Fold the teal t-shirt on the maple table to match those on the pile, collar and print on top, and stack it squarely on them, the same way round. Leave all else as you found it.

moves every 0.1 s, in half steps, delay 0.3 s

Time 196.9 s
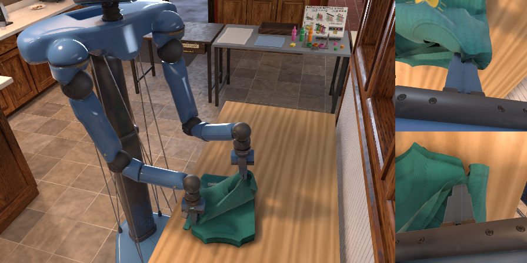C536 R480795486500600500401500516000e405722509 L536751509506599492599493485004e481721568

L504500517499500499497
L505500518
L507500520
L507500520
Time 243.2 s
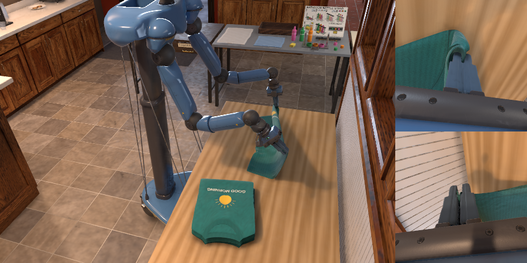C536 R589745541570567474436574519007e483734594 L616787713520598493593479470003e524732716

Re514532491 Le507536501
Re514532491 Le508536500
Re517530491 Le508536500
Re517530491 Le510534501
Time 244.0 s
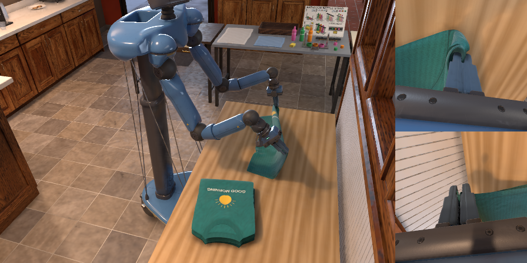C536 R589745541570567474436574519007e489748590 L616787713520598493593479470003e526749716

Re512518492 Le510522501
Re508514494 L500502500e508516500
R499500499e507510495 Le507512501
Re504508496
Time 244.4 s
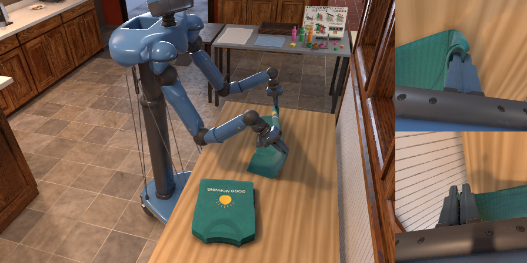C536 R589745541570567474436574519007e492754588 L616787713520598493593479470003e528756716

hold
hold
hold
hold
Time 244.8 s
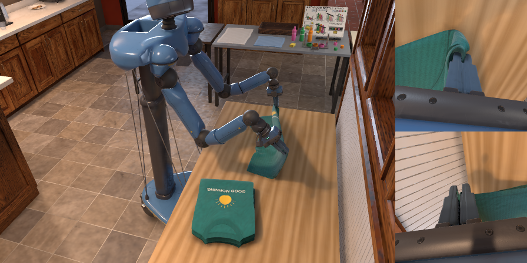C536 R589745541570567474436574519007e494756588 L616787713520598493593479470003e529758716

hold
L499500501
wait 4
R507506495 L508502500
R517516491500500497500 L515506498
R525522488501500496500 L522508496
R529526483501500496500 L527510495
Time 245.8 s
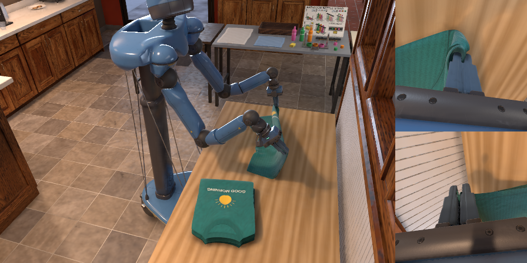C536 R589745541570567474436574519007e494755587 L616788713520598493593479470003e529757716

R533530482500498494500 L531512493500500497500
R536534481500498494500 L534516493
R537536480500500494500 L536518493500500497500
R539540478500500494500 L538520494500500497500
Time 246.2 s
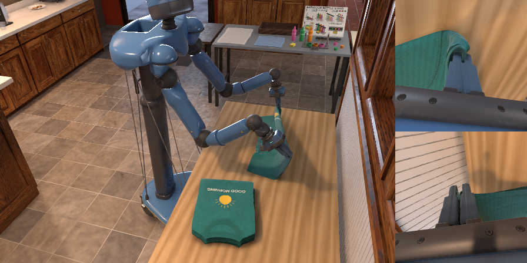C536 R595751538572565475438576520007e494755587 L622790712520598493593478470003e533755716

R540544477500500494500 L539522493498500496500
R541544476500500494500 L541522491
R539544476498500493500 L541524491501500496500
R537546477 L539526493500500494500
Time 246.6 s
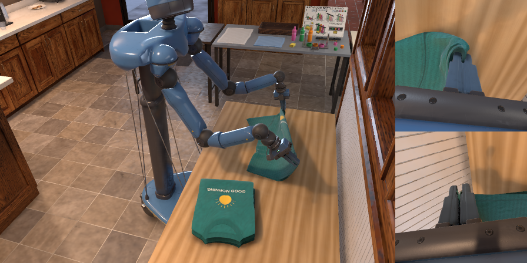C536 R604760534574563476440578519007e497753585 L630794710522597492592476470003e539751715

R533542479498502496500 L536526493
R532538480498500496500 L535524494500500497500
R528536482498500496500 L529524494501500496500
R523532483 L527522495500500494500
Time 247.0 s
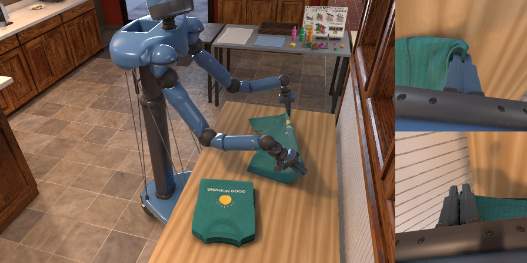C536 R612770529576560475443580519007e500750583 L639800708525596491592474470003e545746714

R518526486 L522518496
R515520489499500499500 L517514499
R507510493 L510508501501500499500
hold
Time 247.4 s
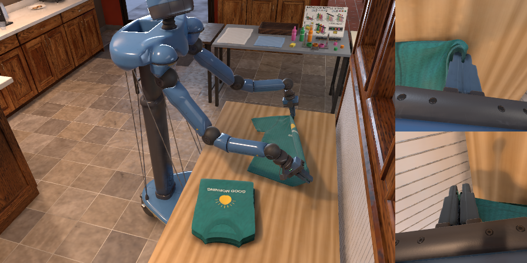C536 R618779525577558475445581518007e504745581 L645805706527596491591471471003e550740714

R500496497
hold
hold
hold
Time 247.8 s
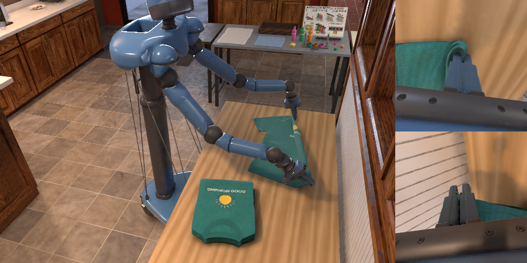C536 R620781525578558475445582518007e505744580 L647806706528596491591471471003e552739713

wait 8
R500496497499500499515 L499502504500500500515
hold
hold
hold
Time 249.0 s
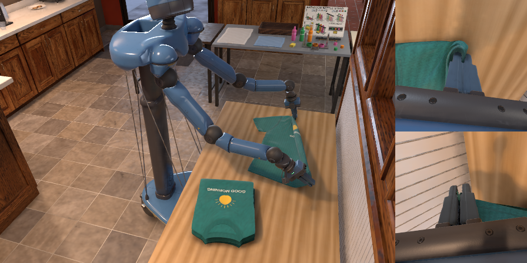C536 R620781524578558475445582518007e505744580 L647806706528596490591471471003e552739713

R500498500
hold
hold
hold
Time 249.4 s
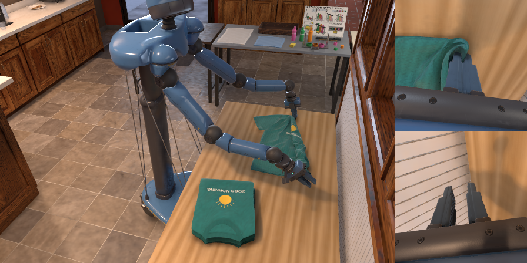C536 R620781524578557475445582517022e505744580 L647807706528596490591471471003e552739714

hold
hold
R498498496501500501514 L501498499500500500513
R498496487503500503500 L510494498500500497500
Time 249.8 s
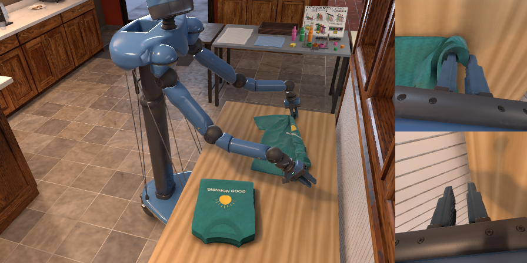C536 R620781524578557475445582517022e505744580 L647807706528596491591471471018e552739714

R498494479502500504525 L517488496498500496512
R495494476503500508500 L515484498498500496500
R492486479503500511530 L513480501500500497511
R487472485503500514500 L509476502
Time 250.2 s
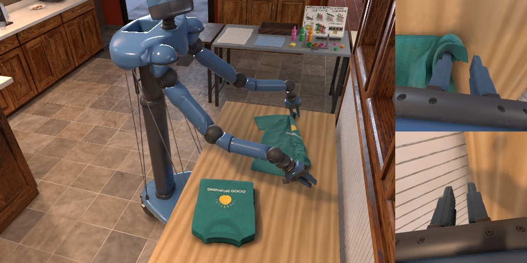C536 R620780522577559475444581518026e506742578 L649806706529595490590469471043e553737713

R480464490505500518505 L506472503499500499506
R476462494508500521500 L503468506
R473466503507500522500 L502468507500500500500
R472476513507500522500 L498470509501500501500
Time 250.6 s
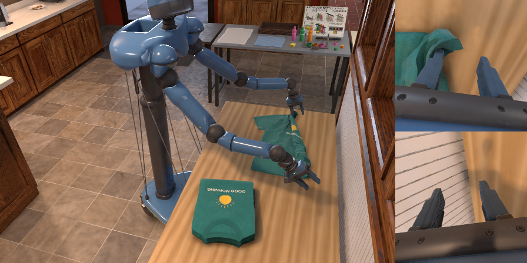C536 R617775518570568477435573521060e509738575 L651800706531595490590467471060e554736714

R471488525508500524500 L493472510503500506500
R472492539508500527500 L488474513502500510500
R471492549508500527500 L484472515502498510500
R470494559510500525500 L479474516503498511500
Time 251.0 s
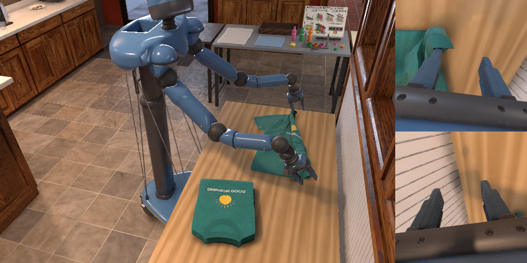C536 R611770521557580482424560525060e511736574 L651794708529595491590469471060e554736714

R469496564508500524500 L478478518503498514500
R470498562508500524500 L479482516505498513500
R471500558508500524500 L478486515505500513500
R474504555507500522500 L479492514503500511500
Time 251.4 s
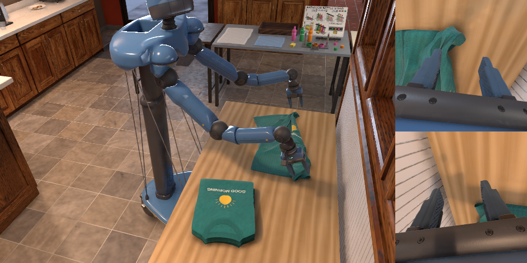C536 R604768533540591487414542528060e513736578 L647788711521598493593478471060e555735715

R477508552507500520500 L482492514502498510500
R478510551506500517500 L482494514503498508500
R477514549506500517500 L482494514503500508500
R478518548506500517500 L482496511502500507500
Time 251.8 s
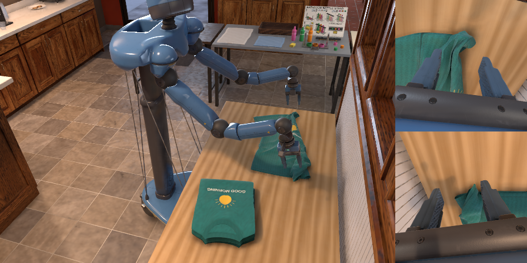C536 R598769545525597492408526530060e515737582 L642786714513599496595487472060e555734716

R482520543505500515500 L485494511502500507500
R483522542503500514500 L485496511502500507500
R485522540503498511500 L486496509502498507500
R487522537505498510500 L486498509503498506500
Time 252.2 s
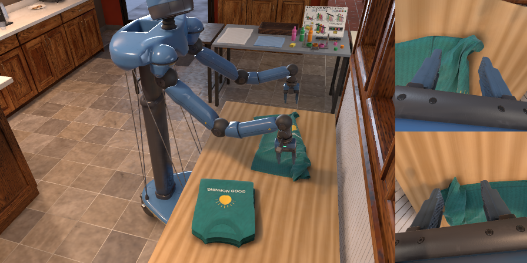C536 R593773556513599496406513531060e515738587 L639785717507600498596493472060e555734717

R487522532505500510500 L488498508502500504500
R489520530503500508500 L489500506502500504500
R491518527502500507500 L489498506502500504500
R493516523 L490498505
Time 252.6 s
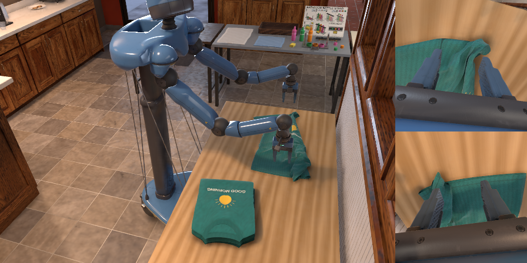C536 R590778564504600499405505531060e515740590 L636785719503600499596497472060e555735717

R494512519502500504500 L493500505500500503500
hold
hold
R499500499
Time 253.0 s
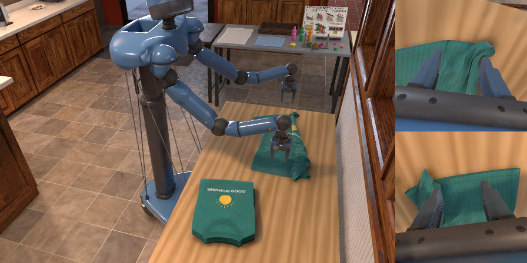C536 R589782569500600500405500531060e514741592 L634785720500600500596500472060e554735718

hold
hold
hold
L499498501
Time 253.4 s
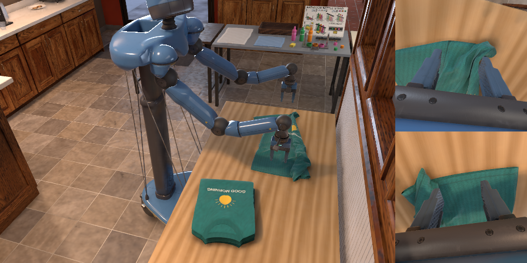C536 R589782569500600500405500531060e514741593 L634785720500600500596500472060e555735718

R500500500 L497498500
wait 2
L490504496
L477510493500500500496
L468518490
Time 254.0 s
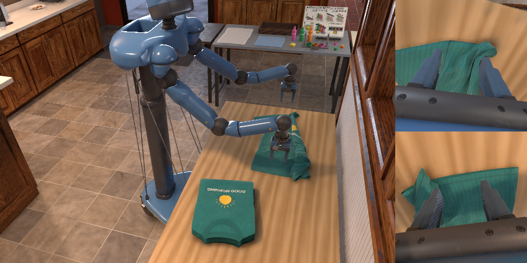C536 R589782569500600500405500531060e514741592 L634784720500600500596500472060e554735718

L464522486500500500493
L458528483
L454532485
L454534485
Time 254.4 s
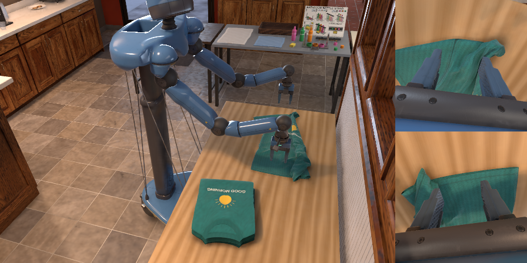C536 R589782569500600500405500531060e514741592 L627788718500600500596500472053e548742717

L456536486500500500495
L456538489
L458538489
L464536489
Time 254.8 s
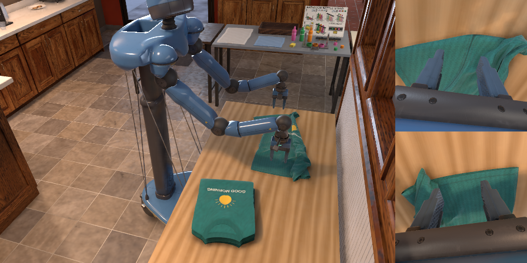C536 R589782569500600500405500531060e514741592 L617796715500600500596500472048e538751715

L470534491500500500497
L473528494
L480522495
L487520496
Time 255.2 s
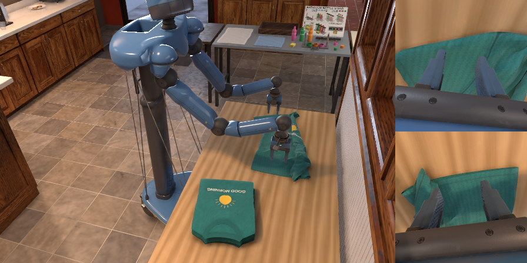C536 R589782569500600500405500531060e514741592 L609804712500600500596500472045e530757714

L493520499
L496516499
L499510499
L500504500
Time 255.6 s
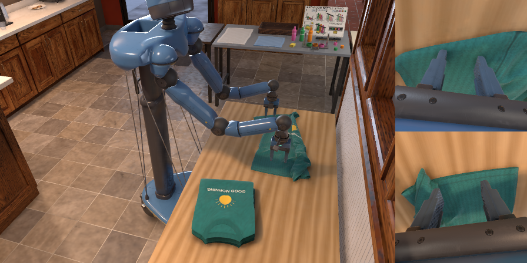C536 R589782569500600500405500531060e514741592 L606809712500600500596500472045e526759714

hold
hold
L494504503
L487504505
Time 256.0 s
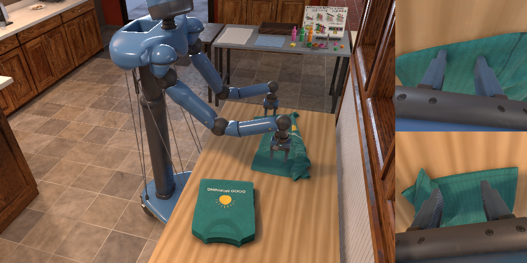C536 R588782569500600500405500531060e514741592 L606810712500600500596500472045e526759714

L480504507
L473504508
L471504508
L469504510
L467504513
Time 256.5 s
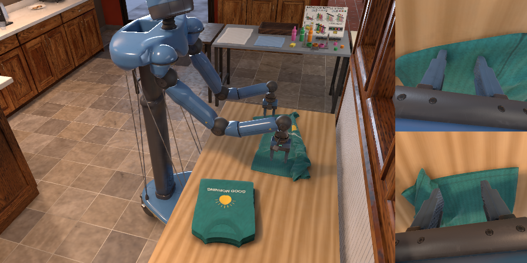C536 R589782569500600500405500531060e514741592 L603810712501600500596499472045e523761714

L465504511
L462504512
L461504513
L464504513
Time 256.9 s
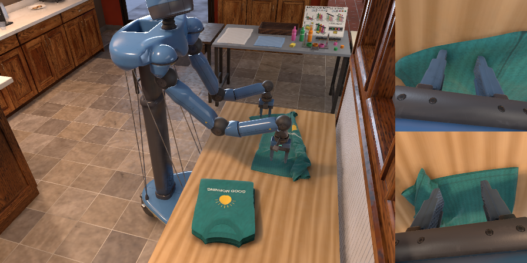C536 R589782569500600500405500531060e514741592 L597810715501600500596499472045e516764715

L465504511
L465504511
L468504511
L469504510
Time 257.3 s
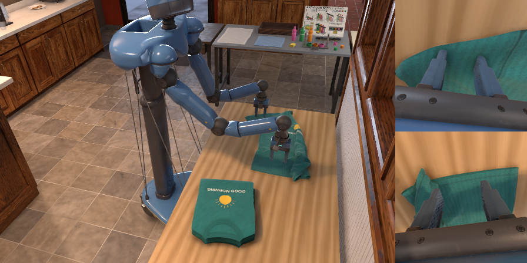C536 R588782569500600500405500531060e514741592 L589810717501600500596499472045e509766716

L472504510
L478504509
L483504506
L489504503
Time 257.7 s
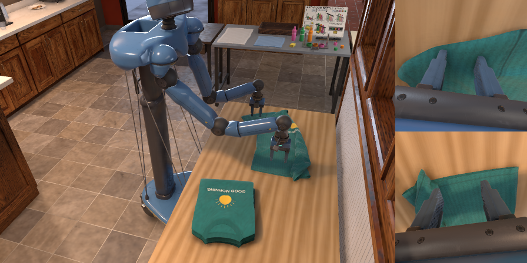C536 R589782569500600500405500531060e514741592 L583810719501600500596499472045e504768716

hold
hold
hold
hold
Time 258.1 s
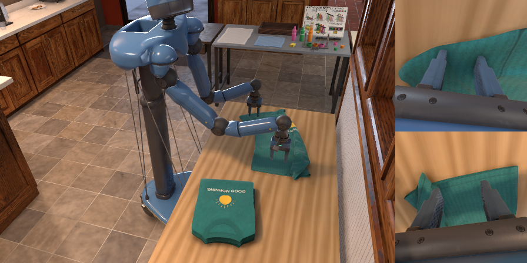C536 R589782569500600500405500531060e514741592 L580810720500600500596499472045e502768716

R500504503 L499492501500500500503
R499510507 L499480501500500500504
R498512509 L503474503499500499500
R498514509 L509472502498500496506
R498514509 L516472504
R498516509 L526474505498502496500
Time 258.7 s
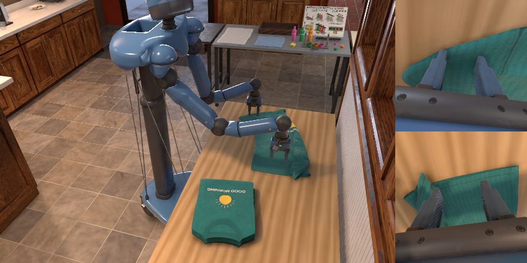C536 R588783570500600500405500531060e514742593 L580807720501600500596499473049e502768716

R499518510 L540478507498502496500
R499518510 L553480508498500496504
R498518511 L558482507498500496500
R498518511 L560486509500502497500
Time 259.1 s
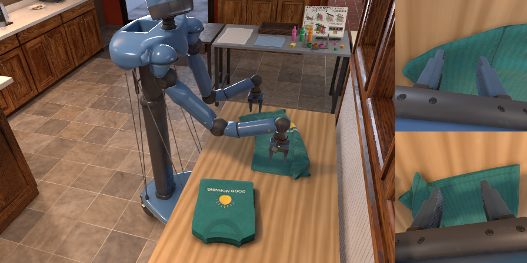C536 R588787572500600500405500531060e513743594 L585801721504600498596496472051e508767717

R498518509 L558492507
R498518509 L555498505500504500503
R498516509 L553500505
R498516509 L551498506501502501500
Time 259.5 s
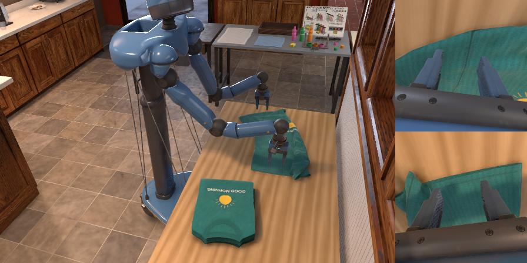C536 R588791575500600500405500531060e512745596 L598798723506600498596494471055e519763718

R496514507 L548498506503504503500
R497512506 L545498504503504503500
R497510506 L538500503502502504500
R497510506 L536500503502502504503
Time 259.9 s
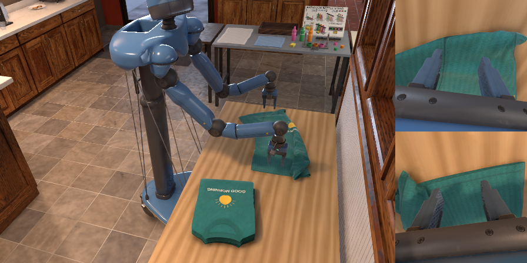C536 R587795576500600500405500531060e510746597 L610798724504600498595495469058e531757719

R499508504 L530498503502502504500
R500506503 L523498502500502503500
L513500501
R499500501
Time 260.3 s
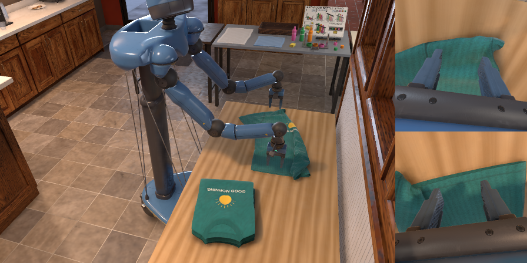C536 R587797578500600500405500531060e510747597 L618798725501600500594499467058e540750719

L500498500
hold
hold
hold
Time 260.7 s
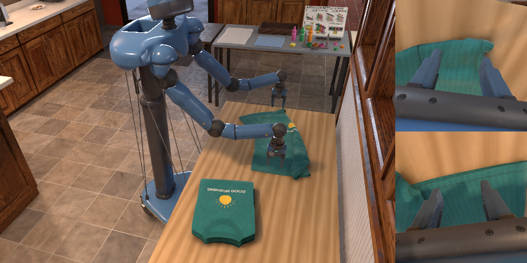C536 R587798578500600500405500531060e510747597 L621798725500600500594500466061e542749720

R499506501 L497506500500502500497
R499514501 L497514500
R499520504 L497520500500504500500
R499524504 L497524500500504500496
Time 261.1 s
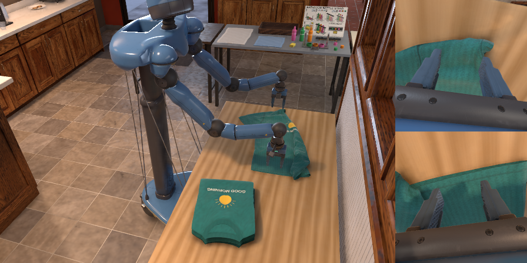C536 R587799578500600500405500531060e510747597 L621799725500600500594500465061e541749720

R497526506 L496526499500504500500
R497524506 L499526499501504499500
R499520504 L499522499
R499518501 L499516499500502500500
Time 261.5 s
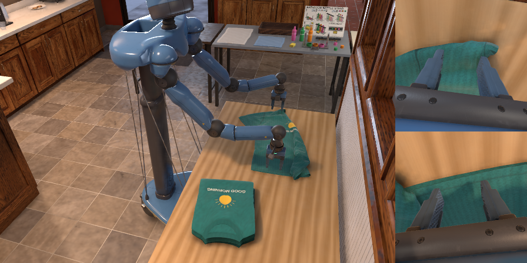C536 R586804579500600500405500531060e509748598 L620804725500600500593500463054e541749719

R500516500 L499514501
R500516500 L500516500500502500497
R500512500 L500514500
R500508500 L500508500
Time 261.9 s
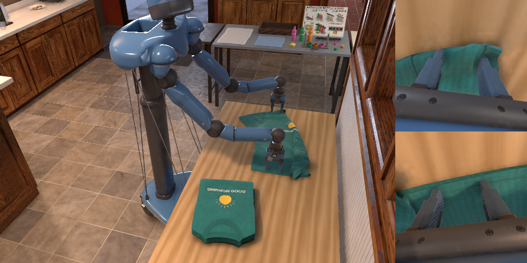C536 R586808580500600500405499531060e509748598 L620808725500600500592500461054e540750719

hold
hold
L500506500
hold
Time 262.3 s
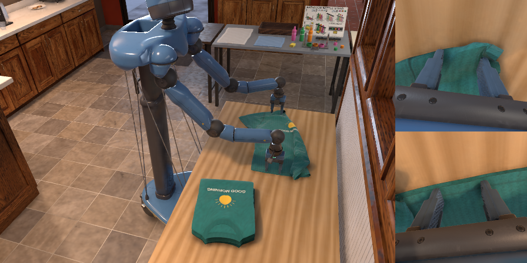C536 R586810580500600500405500531060e509748598 L620810725501600500592499460051e540750719

hold
hold
R500504500500500500495
hold
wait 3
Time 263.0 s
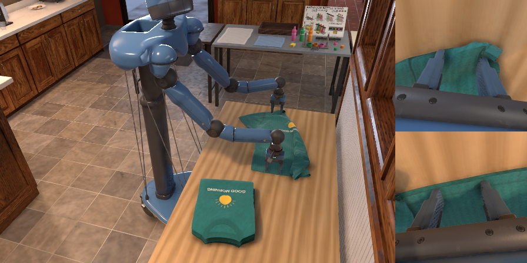C536 R586810580500600500405500531060e509748598 L620810725501600500592499460051e540750719

hold
R500506500500500500496
hold
hold
hold
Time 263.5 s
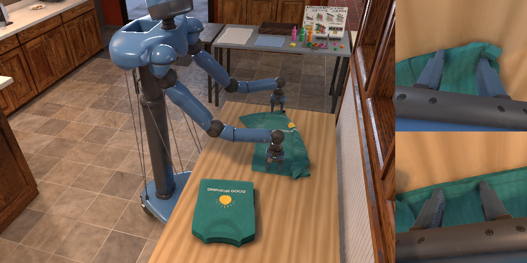C536 R586810580500600500405500531051e509748598 L620810725501600500592499460051e540750719

R500504500501500501496 L499506501501498501496
hold
hold
hold
R499506501500500500496 L497506500500500503496
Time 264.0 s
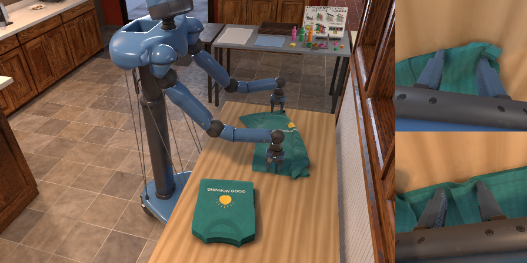C536 R586810580500600500405500531047e509748598 L620810725501600500592499461051e540750719

hold
hold
hold
R500504500500500500496 L497506500501500501496
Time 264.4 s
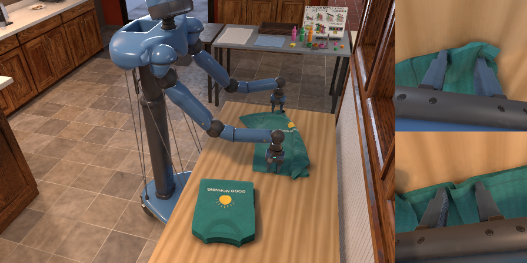C536 R586810580500600500405500531043e509748598 L620810725501600500592499461043e540750719

hold
hold
hold
R499506501500500500495 L499506501500500503496
